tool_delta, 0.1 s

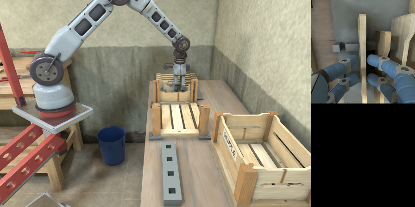R 123 473 1116, 0 99 10, 0 -10 99, 13, tips 18 -15 147, 18 14 146, -18 14 147, -18 -15 147. Base. Camera 522, -1 46 89, 100 1 0

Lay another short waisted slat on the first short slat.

R500500500500500500493t500505500i500496500m500495500r500505500 B500500500
